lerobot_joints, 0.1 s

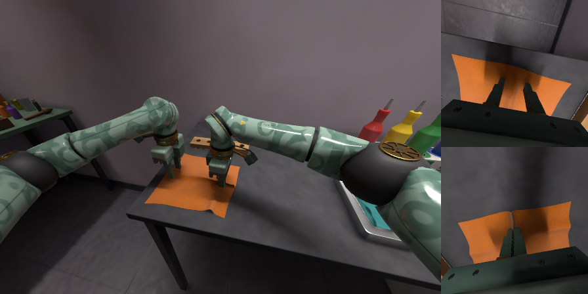R joints 110 -6 -93 64 -119 107 130, 554 78 863, 1 0 -100, -100 7 -1, 2. L joints 95 45 -70 95 129 -129 1, 567 251 874, 1 0 -100, 100 -6 1, 40. Torso joints 184. Base. Camera 225 17 1233, 81 16 -56, 20 -98 0
{"right_j1.pos": 109.7, "right_j2.pos": -5.6, "right_j3.pos": -93.4, "right_j4.pos": 64.5, "right_j5.pos": -119.3, "right_j6.pos": 106.7, "right_j7.pos": 129.8, "right_grip.pos": 2, "left_j1.pos": 94.8, "left_j2.pos": 44.8, "left_j3.pos": -69.9, "left_j4.pos": 95.5, "left_j5.pos": 128.7, "left_j6.pos": -128.6, "left_j7.pos": 1.1, "left_grip.pos": 36, "t1.pos": 183.5, "forward.pos": 0.0, "left.pos": 0.0, "turn_left.pos": 0.0}

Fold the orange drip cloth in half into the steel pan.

{"right_j1.pos": 109.4, "right_j2.pos": -5.7, "right_j3.pos": -93.6, "right_j4.pos": 64.3, "right_j5.pos": -119.4, "right_j6.pos": 106.4, "right_j7.pos": 129.8, "right_grip.pos": 0, "left_j1.pos": 93.8, "left_j2.pos": 44.8, "left_j3.pos": -69.6, "left_j4.pos": 95.5, "left_j5.pos": 127.4, "left_j6.pos": -127.8, "left_j7.pos": 0.5, "left_grip.pos": 36, "t1.pos": 183.2, "forward.pos": 0.0, "left.pos": 0.0, "turn_left.pos": 0.0}
